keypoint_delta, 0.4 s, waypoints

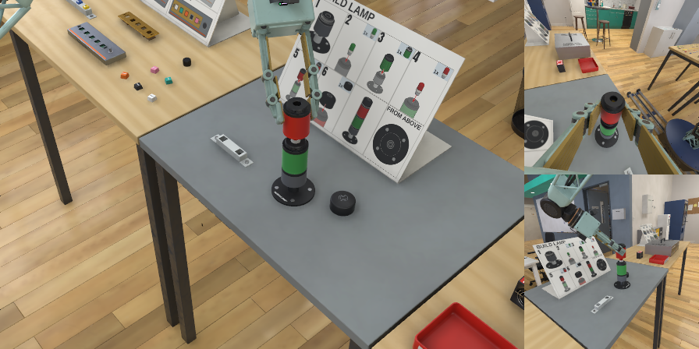R 67 796 1020, 14 66 -74, -98 0 -19, 53. Base. Camera 1009, 0 69 72, 100 0 0

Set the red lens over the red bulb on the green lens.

R501525499491502499507501502 B500500500
